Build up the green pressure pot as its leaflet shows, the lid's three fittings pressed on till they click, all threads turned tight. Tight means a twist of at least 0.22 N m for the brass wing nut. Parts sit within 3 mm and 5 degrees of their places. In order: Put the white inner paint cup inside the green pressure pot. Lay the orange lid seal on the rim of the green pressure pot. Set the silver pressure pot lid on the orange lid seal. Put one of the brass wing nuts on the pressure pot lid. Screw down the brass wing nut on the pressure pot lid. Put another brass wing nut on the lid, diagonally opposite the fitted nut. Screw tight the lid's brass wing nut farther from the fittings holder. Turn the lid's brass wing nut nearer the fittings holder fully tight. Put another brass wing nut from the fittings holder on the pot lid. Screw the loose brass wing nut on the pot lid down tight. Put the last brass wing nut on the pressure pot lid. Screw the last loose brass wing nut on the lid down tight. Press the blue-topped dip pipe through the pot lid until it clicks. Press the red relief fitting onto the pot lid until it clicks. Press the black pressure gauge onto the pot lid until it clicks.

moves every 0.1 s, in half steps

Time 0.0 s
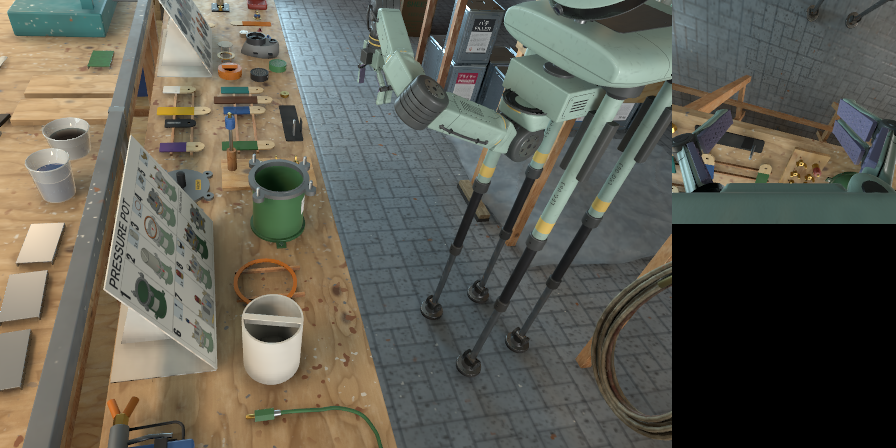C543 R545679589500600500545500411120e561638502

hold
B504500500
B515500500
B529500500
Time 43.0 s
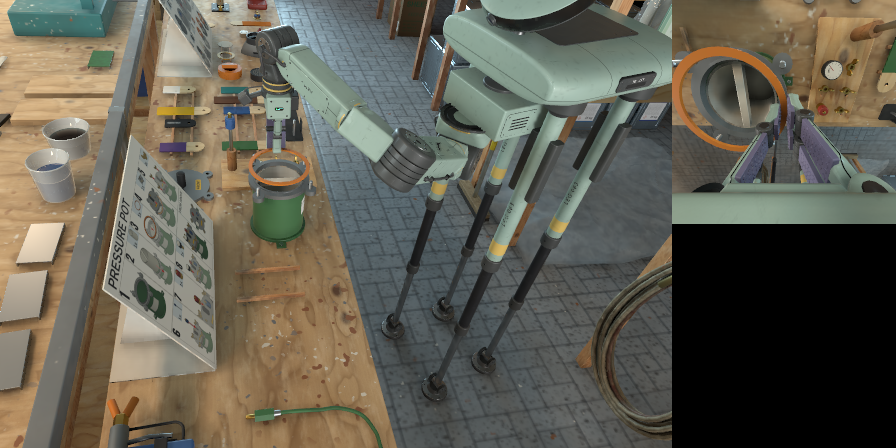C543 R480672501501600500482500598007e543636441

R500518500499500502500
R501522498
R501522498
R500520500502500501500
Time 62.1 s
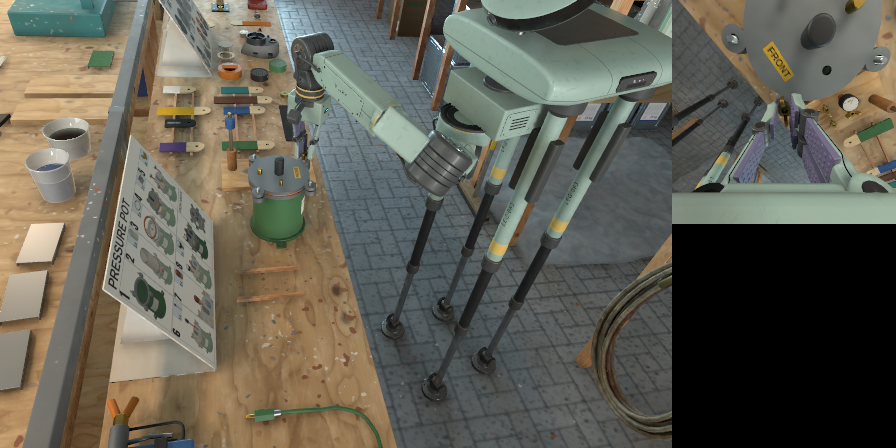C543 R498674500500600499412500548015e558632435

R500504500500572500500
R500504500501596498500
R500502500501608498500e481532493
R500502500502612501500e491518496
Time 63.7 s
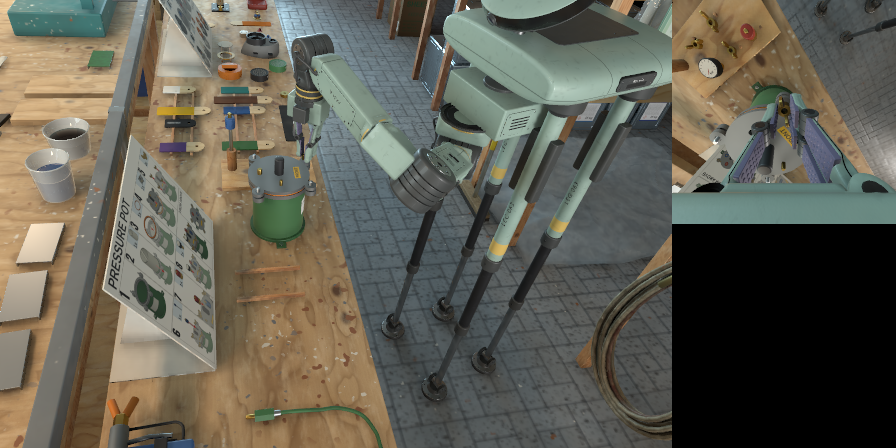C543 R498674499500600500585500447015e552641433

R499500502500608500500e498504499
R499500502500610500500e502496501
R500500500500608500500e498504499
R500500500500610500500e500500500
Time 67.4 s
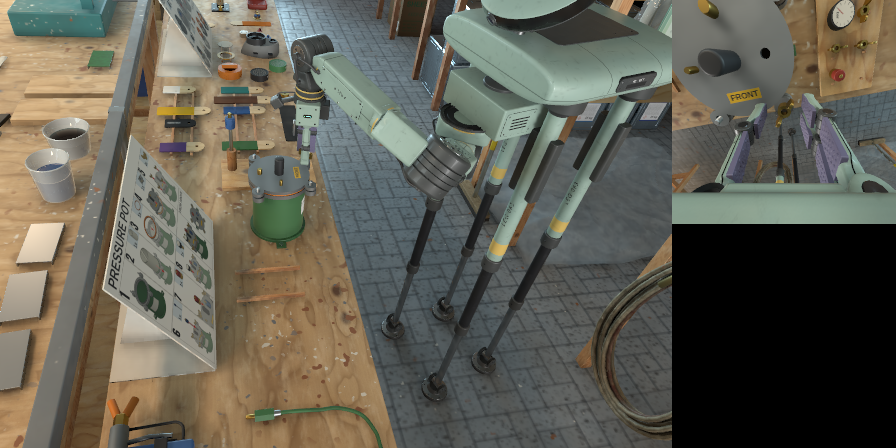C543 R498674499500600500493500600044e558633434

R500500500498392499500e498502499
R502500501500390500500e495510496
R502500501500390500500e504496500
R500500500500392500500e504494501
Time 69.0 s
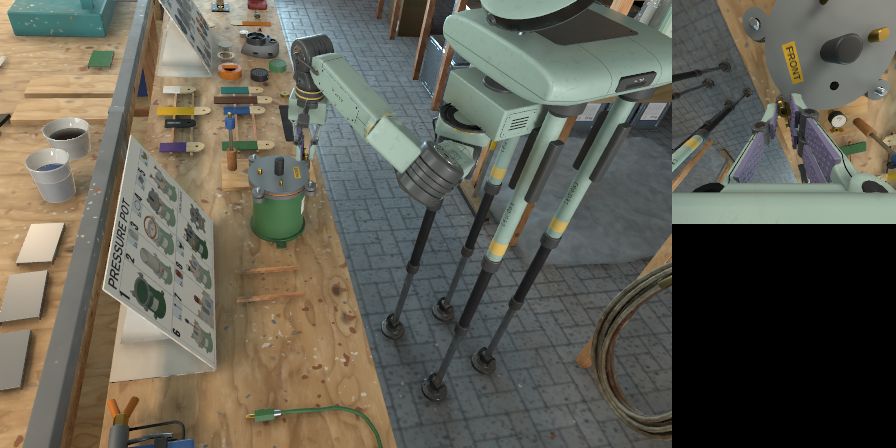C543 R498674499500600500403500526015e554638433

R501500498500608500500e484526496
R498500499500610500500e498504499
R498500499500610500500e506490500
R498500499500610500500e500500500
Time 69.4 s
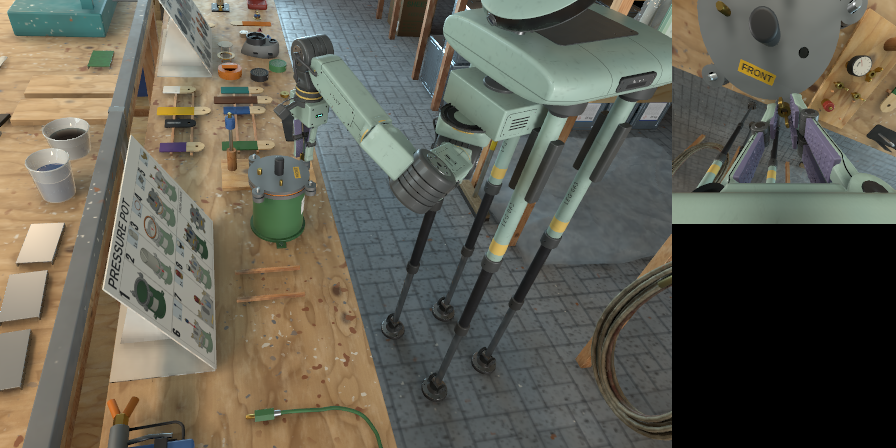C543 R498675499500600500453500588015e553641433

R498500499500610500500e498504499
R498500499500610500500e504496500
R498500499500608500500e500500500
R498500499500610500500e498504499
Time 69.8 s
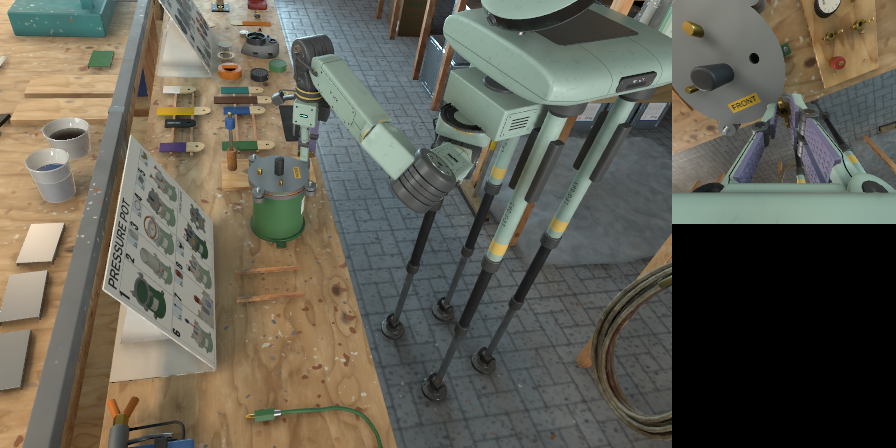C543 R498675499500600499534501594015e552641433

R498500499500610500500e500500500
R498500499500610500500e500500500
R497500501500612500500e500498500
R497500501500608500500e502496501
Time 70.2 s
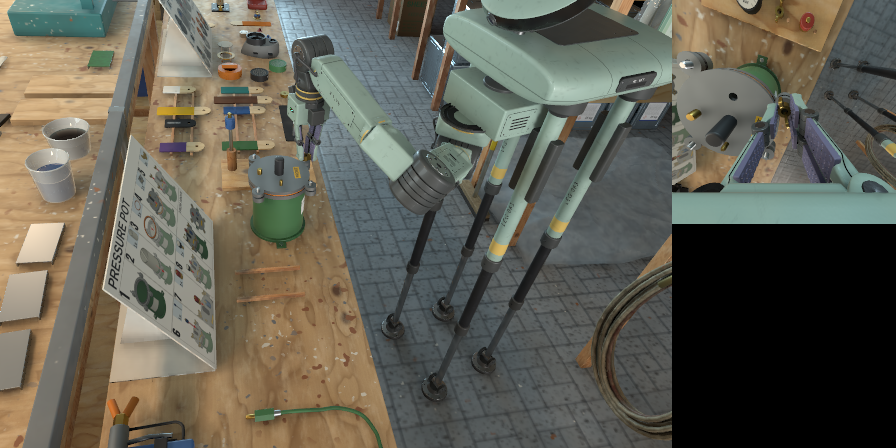C543 R498675499500600499593501537015e552641433

R497500501500608500500e500500500
R499500502500610500500e500500500
R499500502500612500500e500500500
R499500502500610500500e499498502
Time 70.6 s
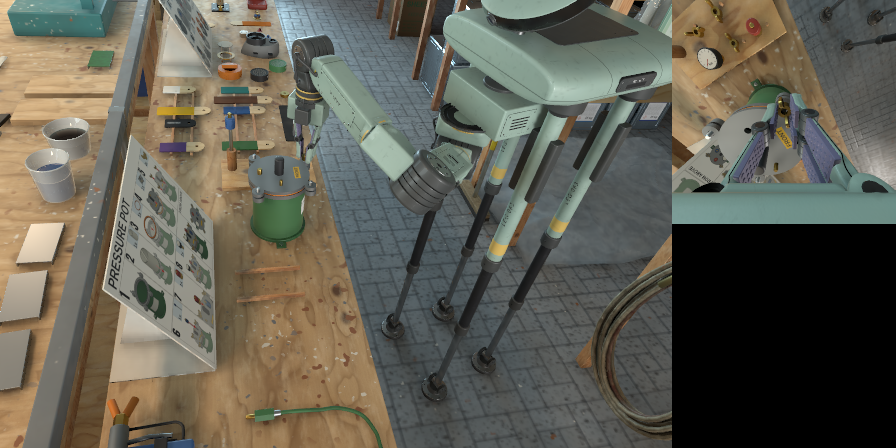C543 R498675499499600500590500457015e552641433

R499500502501608498500e500498500
R499500502500610500500e500498500
R500500500500610500500e496506500
R500500500500608500500e498504499
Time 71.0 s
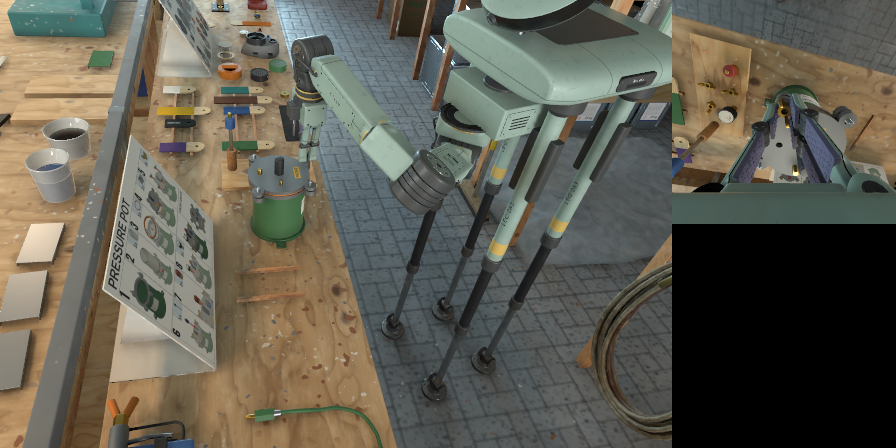C543 R498675500500600500529500404015e552642433

R500500500500610500500e504494501
R500500500500612500500e497502501
R500500500500608500500
R500500500500602500500
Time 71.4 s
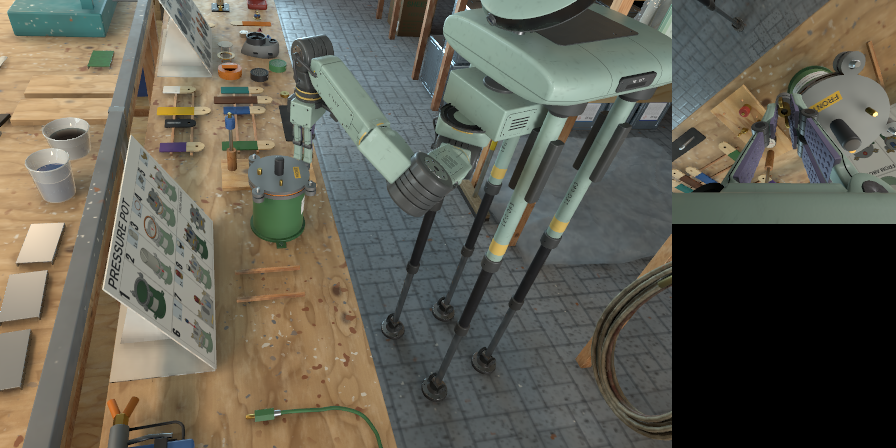C543 R498675500500600500448500414015e550644433

R500500500500562500500
R500500500500520500500
hold
hold
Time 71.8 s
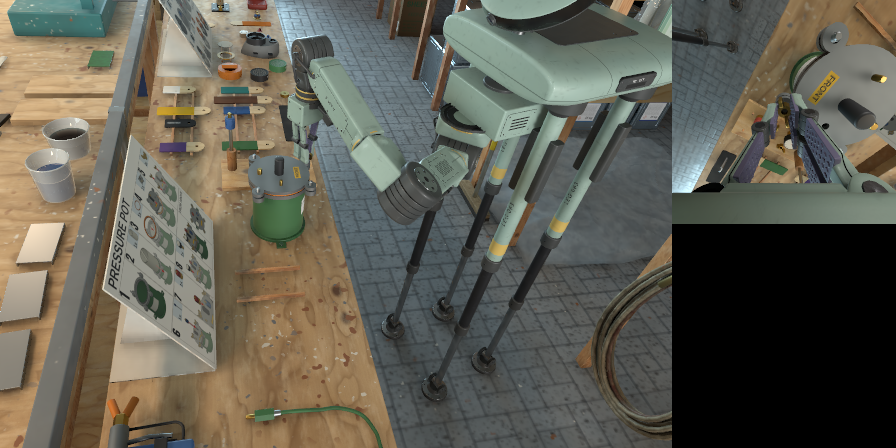C543 R498675500500600500427500432015e548648433

R500500500500498500529
R500500500500494500500
R500500500500482500500e509486499
R500500500500466500500
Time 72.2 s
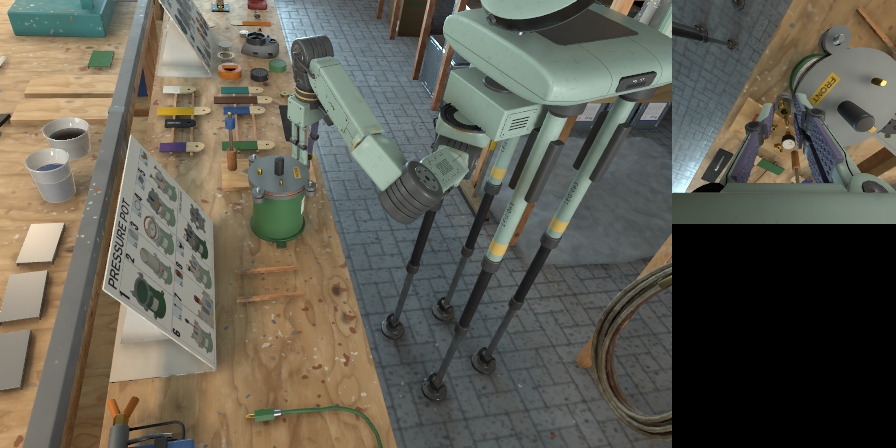C543 R498675500500600500432500427030e549647433

R500498500500434500500
R500498500500406500500
R500500500500394500500e537446505
R500500500500390500500
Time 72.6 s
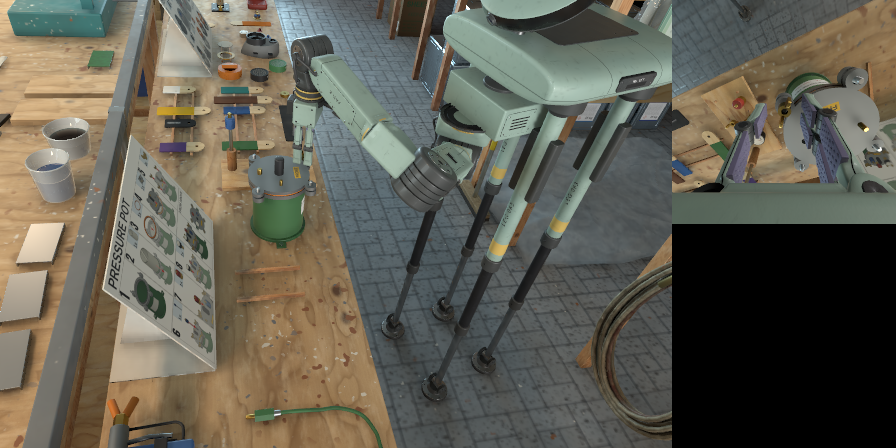C543 R498675500500600500488500401044e554638433

R500500500500390500500e525462507
R498498499502392501500e510486502
R498500499502392501500e503498499
R498500499500392500500e502498501
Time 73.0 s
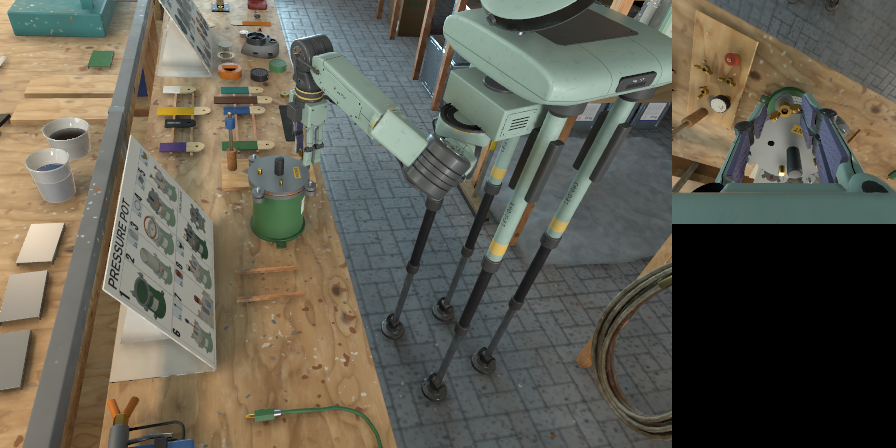C543 R498675500500600501565500424044e558633434

R500500500500390500500e501496503
R500500500500392500500e500500500
R501500498500392500500e496506499
R501500498500392500500e502498501
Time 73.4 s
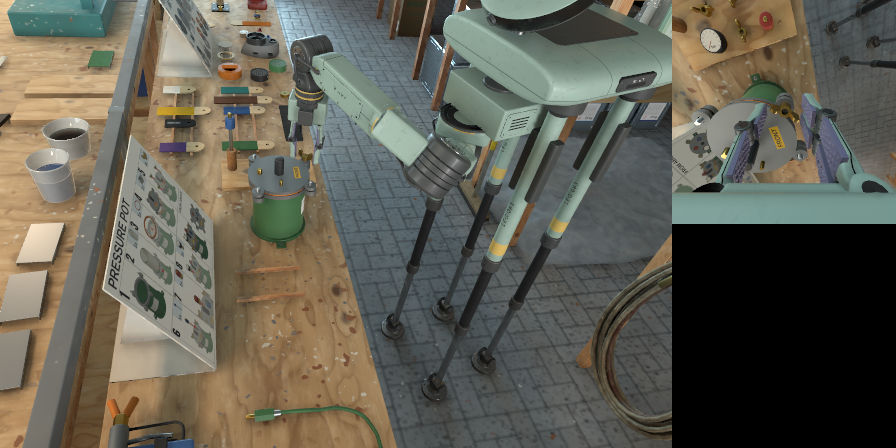C543 R498675499500600500600500498044e558633434

R500500500500392500500e504494501
R500500500498392499500e496502500
R500500500500392500500e494508498
R500500500500390500500e504496501
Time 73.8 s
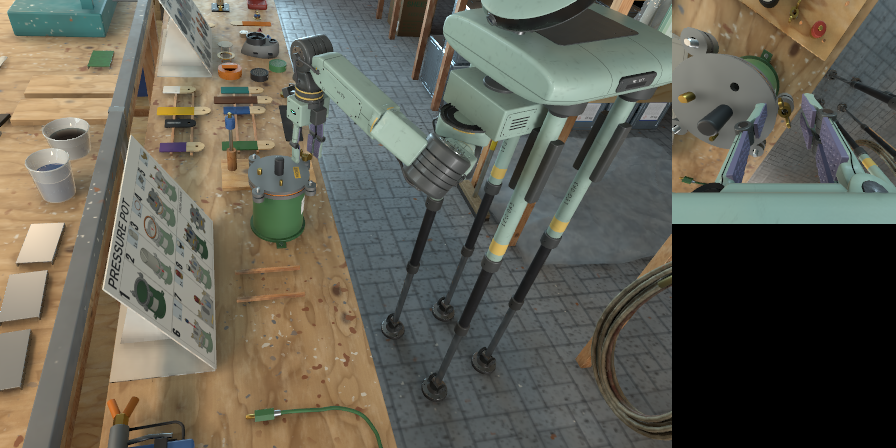C543 R498675499500600500570500572044e557633434

R501500498500390500500e504494501
R501500498500390500500e498502499
R500500500500392500500e498502499
R502500501500390500500e499500502
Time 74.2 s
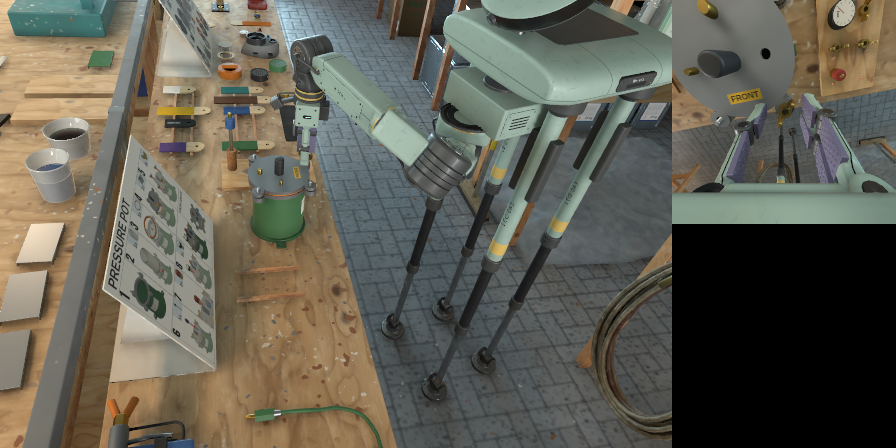C543 R498675499500600500504500600044e558632434

R502498501500390500500e496506499
R502500501500392500500e502498501
R500502500500390500500e503494503
R500500500498392499500e497502501
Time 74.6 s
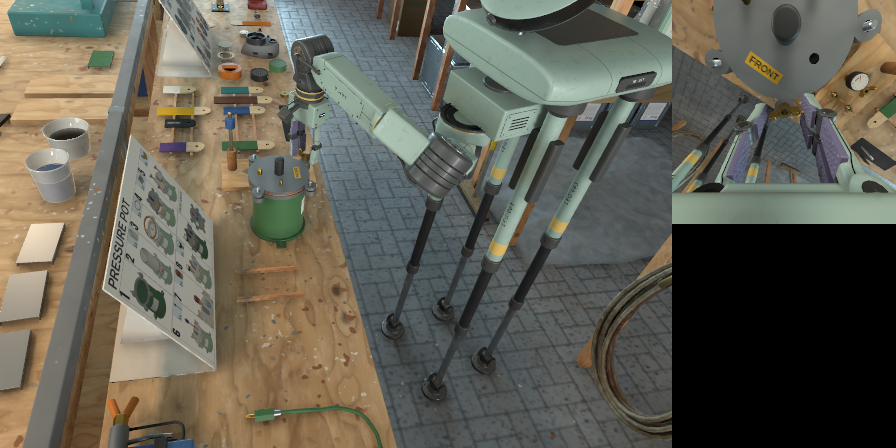C543 R498675499500600500422500563044e558632434

R500498500500390500500e494506500
R499500502500392500467e502496501
R499500502500402500500
R500500500500414500500e514476508
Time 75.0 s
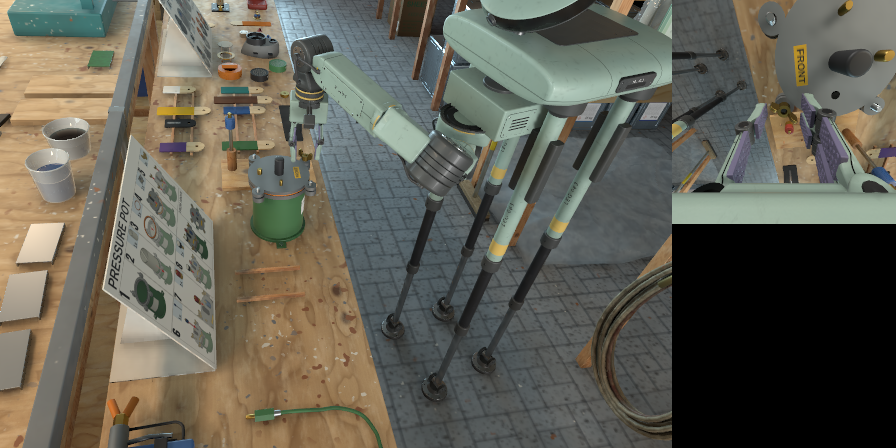C543 R498675500500600500401500488041e559630435

R500500500500434500500e503500499
R500502500500462500500
R502500501501500498500
R504500500501536498500
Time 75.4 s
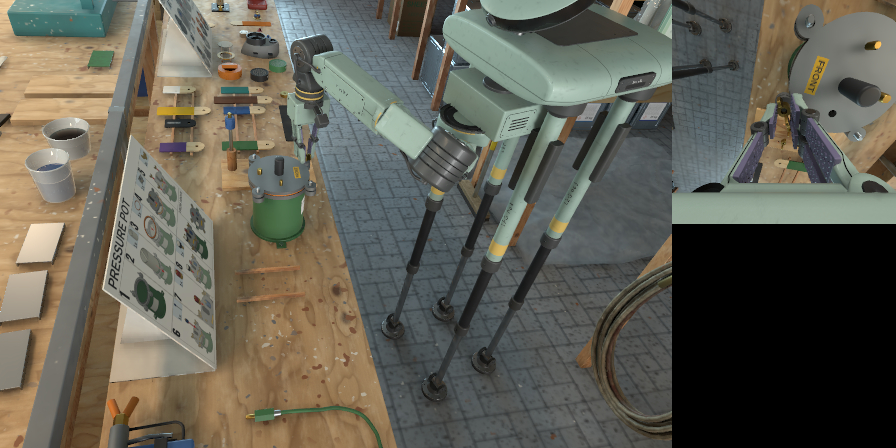C543 R498675500500600500409500458016e559630435

R501500498500572500500e475540488
R501500498500598500500e474540490
R501500498500608500500
R501500498500608500500
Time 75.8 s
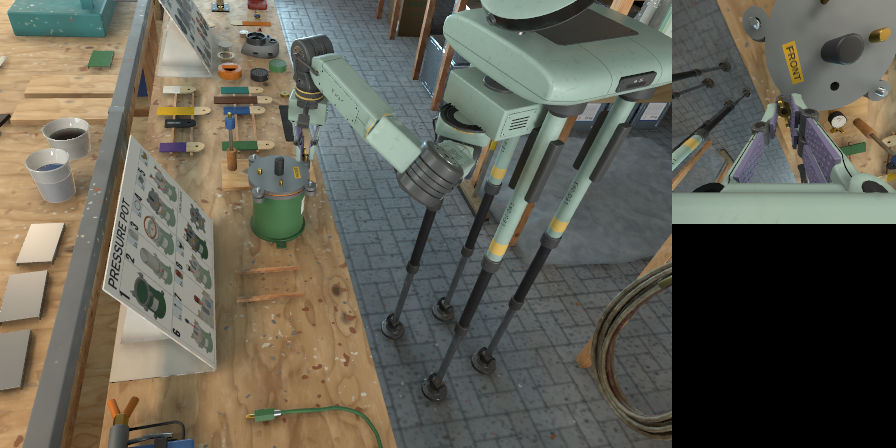C543 R498675500500600500401500515015e554638433

R499500497500612500500e488518498
R499500497500610500500e498504499
R498500499500608500500e500500500
R498500499500610500500e498504499
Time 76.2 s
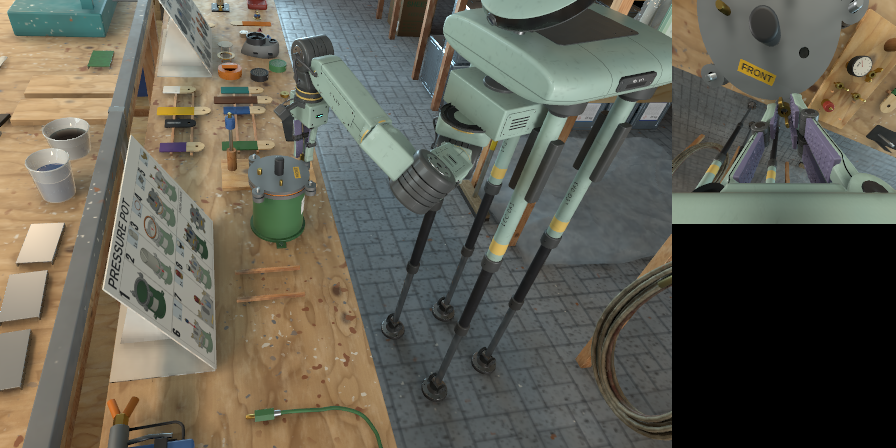C543 R498675499500600500453501588015e552641433

R498500499500612500500e498504499
R498500499500610500500e504494500
R498500499500610500500e500500500
R498500499500610500500e500502500
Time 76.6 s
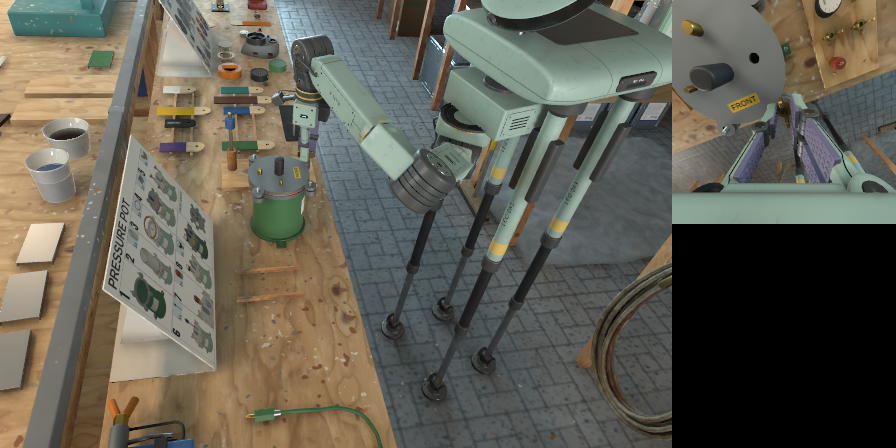C543 R498675499500600499533501594015e552641433

R498500499500610500500e504494500
R498500499500610500500e500500500
R497500501500612500500e498502499
R497500501500610500500e504494501
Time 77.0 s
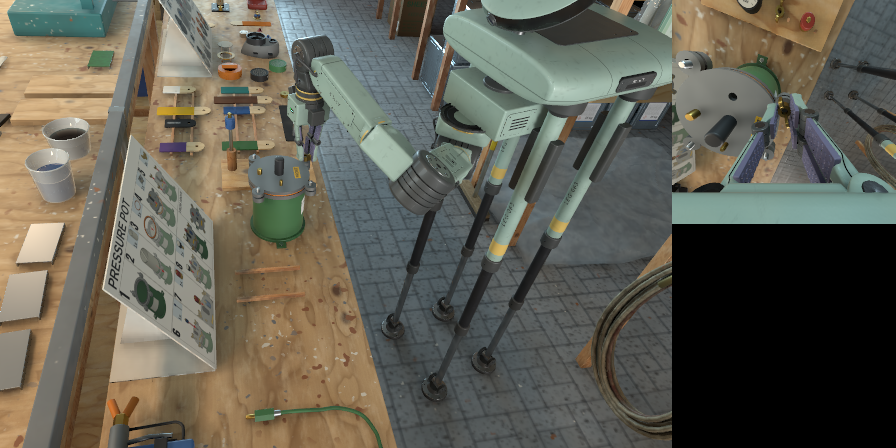C543 R498675499500600499593501537015e552642433

R497500501500608500500e500500500
R499500502500610500500e498504499
R499500502500610500500e500500500
R499500502500612500500e500500500
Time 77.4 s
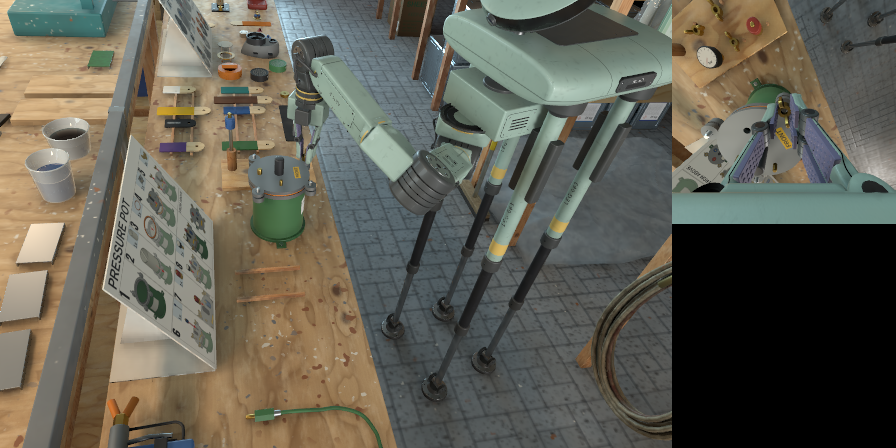C543 R498675499499600500591500458015e552641433

R499500502501612498500e500498500
R499500502501610498500e500498500
R500500500500612500500e500500500
R500500500500610500500e500500500
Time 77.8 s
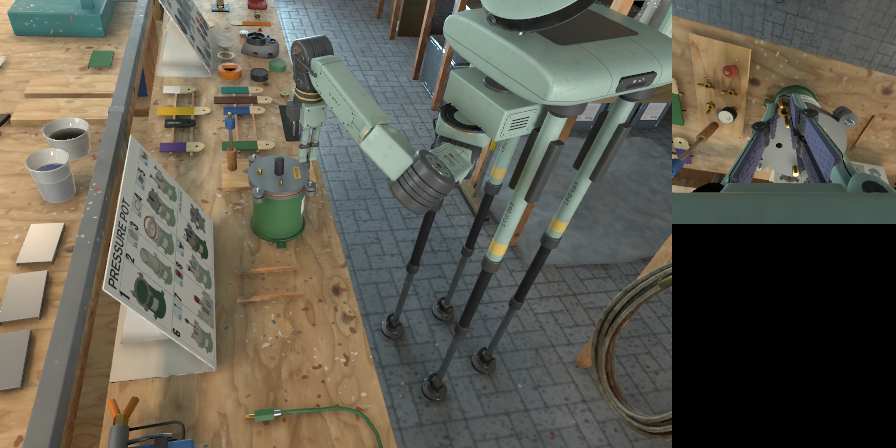C543 R498675500500600500539500408015e552641433

R500500500500610500500e500500500
R500500500500610500500e496508499
R500500500500608500500
R500500500500600500500e482530497
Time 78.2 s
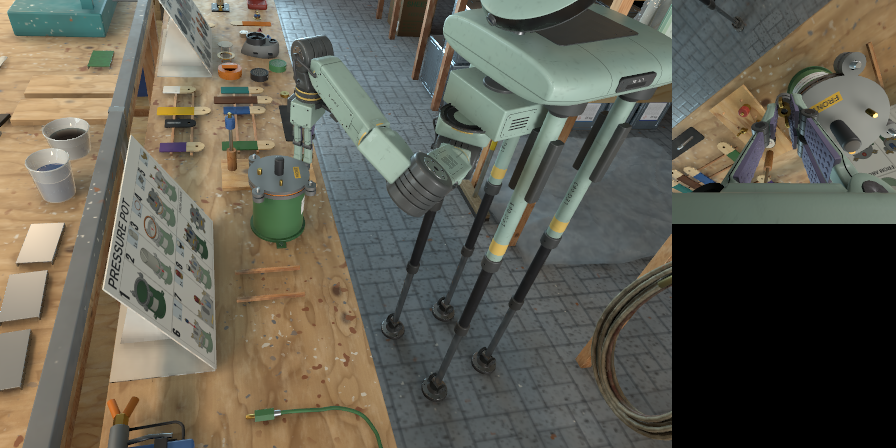C543 R498675500500600500450500414015e550644433

R500500500502566501500
Re503500499
hold
R500500500500500500500
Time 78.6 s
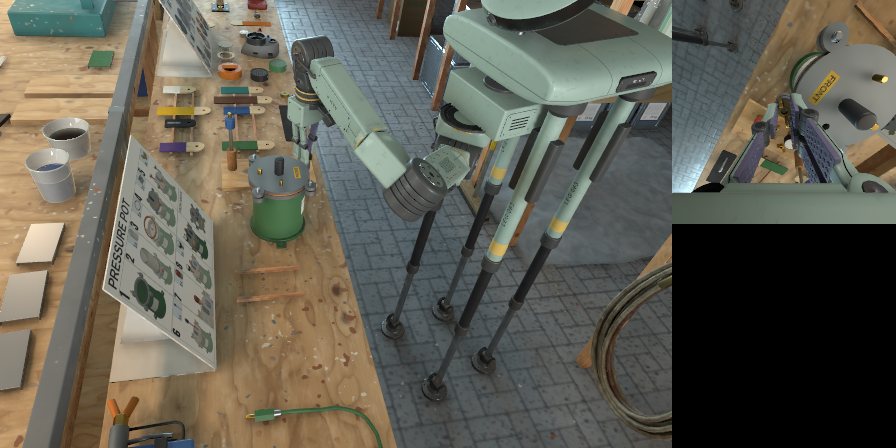C543 R498675500500600500427500432015e550646432

R500500500500500500529
R500500500500498500500
R500500500500494500500
R500500500500482500500
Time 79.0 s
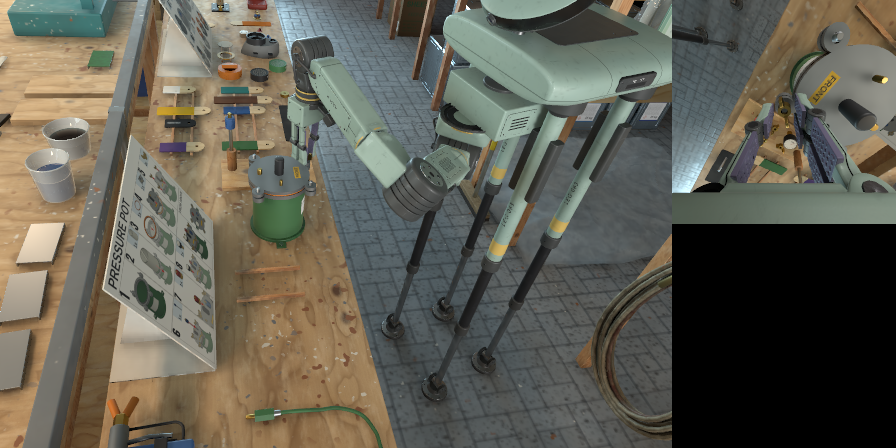C543 R498675500500600500428500430031e550646432

R500500500500464500500
R500500500500434500500
R500500500500406500500
R500498500500394500500e535442509
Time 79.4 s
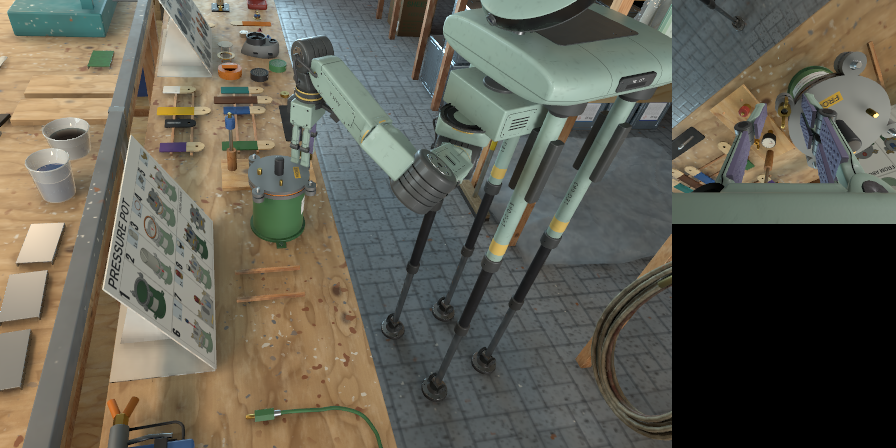C543 R498675500500600500468500405044e554640433

R500498500500390500500
R500498500500390500500e515474506
R498500499500392500500e496506499
R498502499502390501500e495512496
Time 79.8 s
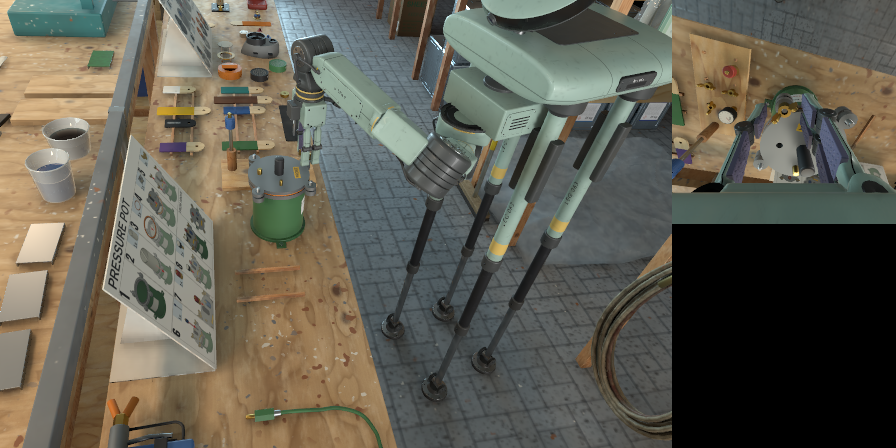C543 R498675500500600500548500412044e557633434

R500500500500390500500e502498501
R500498500500392500500e502496501
R498500499500392500500e498504499
R498500499500392500500e498504499
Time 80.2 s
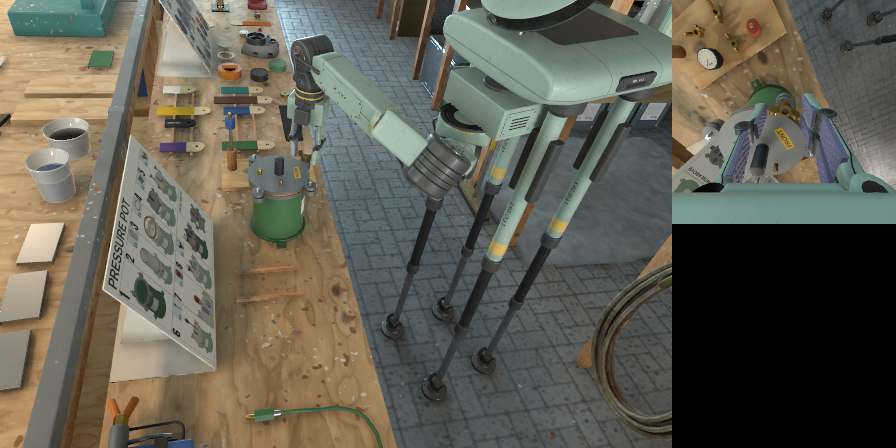C543 R498675499500600500597500477044e557633434

R500500500500390500500e500500500
R500500500500392500500e503498499
R501500498500392500500e502496501
R501500498500392500500e502498501
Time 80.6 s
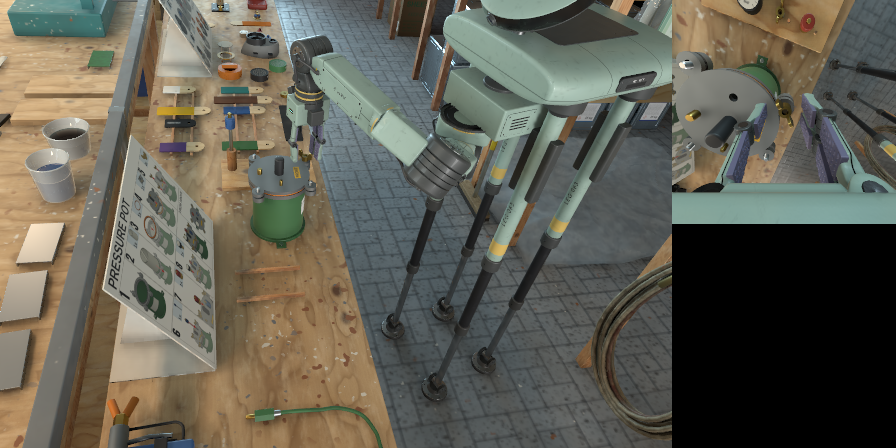C543 R498675499500600500588500548044e558633434

R503500499500392500500e496506499
R502500501500390500500e502498501
R500500500500392500500e503494503
R500500500498392499500e496504500
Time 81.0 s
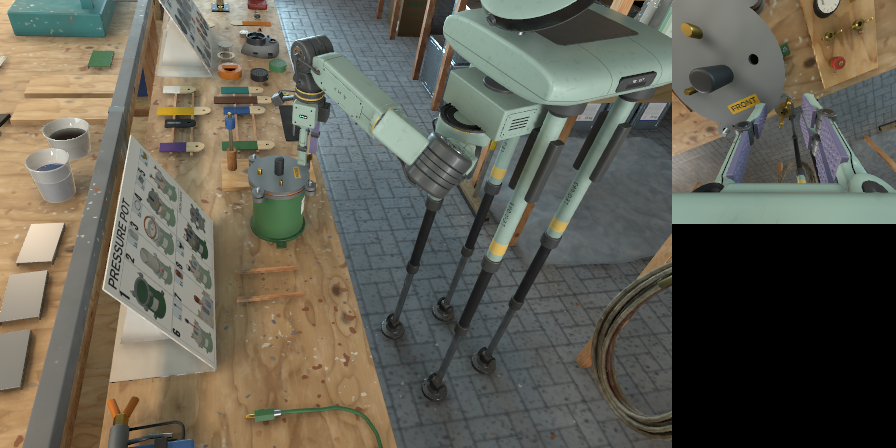C543 R498675499500600500515500599044e558632434

R500500500500390500500e494508498
R500500500500392500500e502496501
R502500501500390500500e504496501
R502500501500392500500e497502501
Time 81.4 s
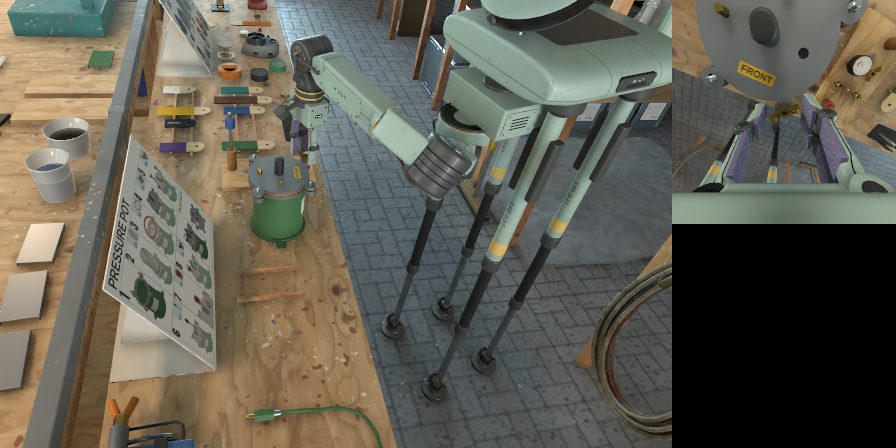C543 R498675499500600500436500577044e558632434

R500500500500392500500e498502499
R500500500500390500500e500500500
R500500500500390500467e509486504
R500500500500398500500e505490504
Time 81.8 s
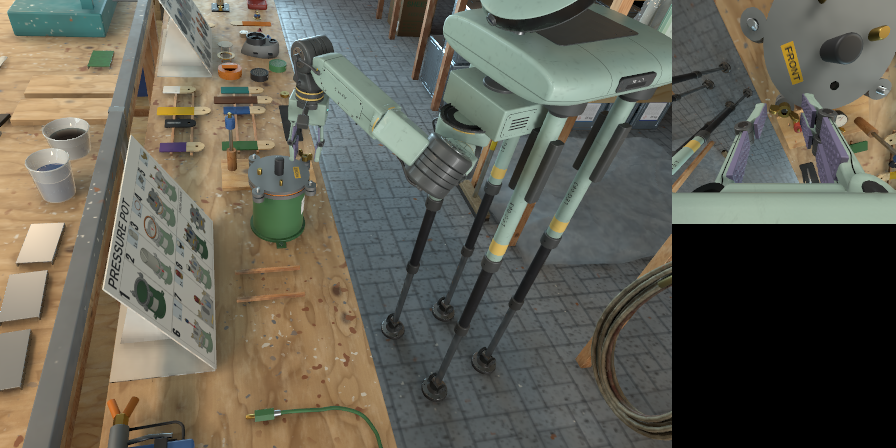C543 R498675499500600500400500506043e559632434

R500500500500412500500
R499500502500436500500e512480507
R502500501500462500500
R502500501501500498500
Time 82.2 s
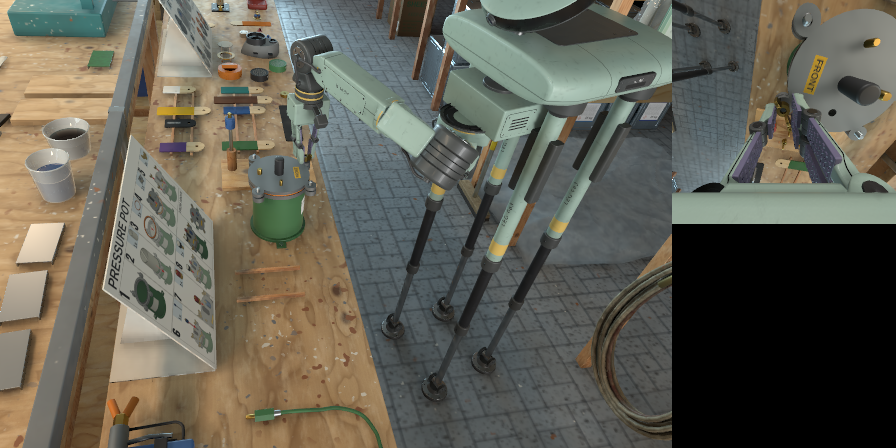C543 R498675500500600500409500458016e561628436

R503498499500536500500
R500498500500574500500
R501498498500602500500
R501500498500614500500
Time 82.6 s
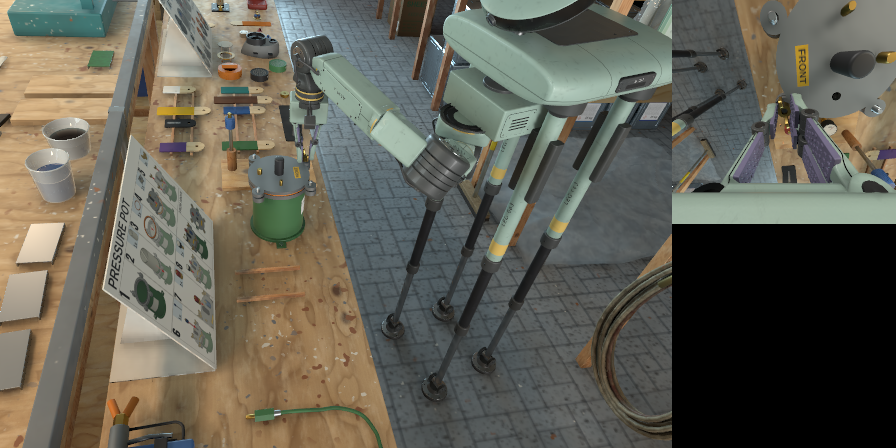C543 R498675500500600500400500506015e556635434

R501500498500616500500
R499500497500614500500e482530496
R498500499500614500500e498502499
R498500499500614500500e504492500
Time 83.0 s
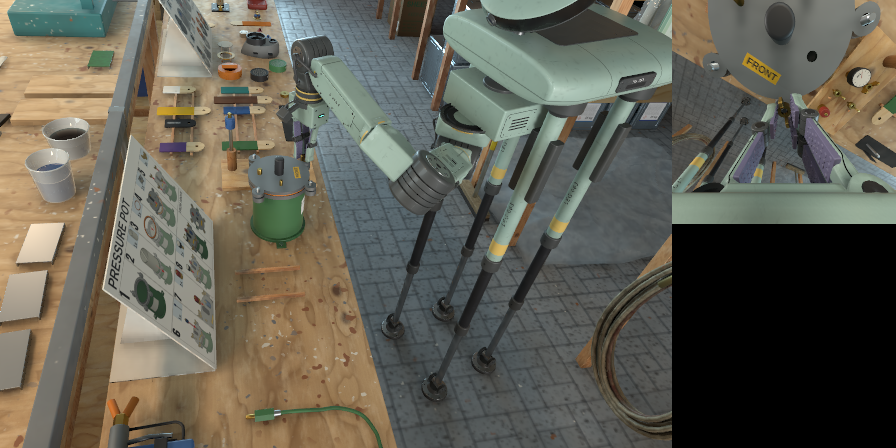C543 R498675499500600500441500581015e552641433

R498500499500614500500e503498499
R498500499500614500500e500502500
R498500499500616500500e502496501
R498500499500618500500e502496501
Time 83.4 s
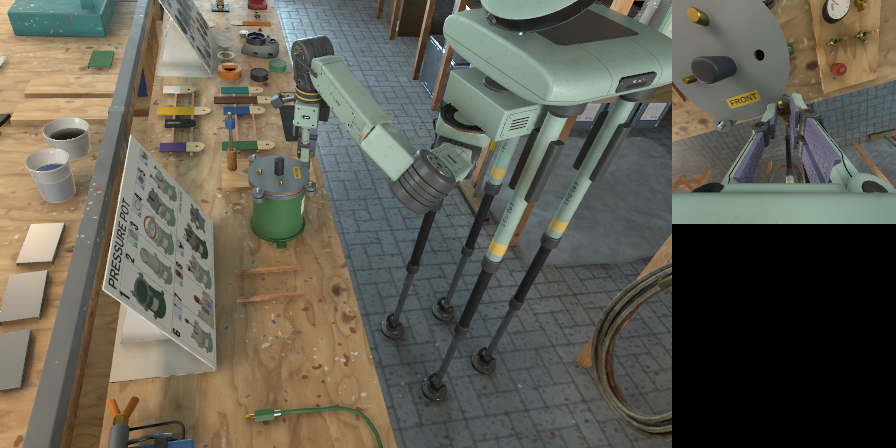C543 R498675499500600499525501597015e553641433

R498500499500616500500e498504499
R498500499500616500500e500500500
R497500501500614500500e496504500
R497500501500616500500e496506500
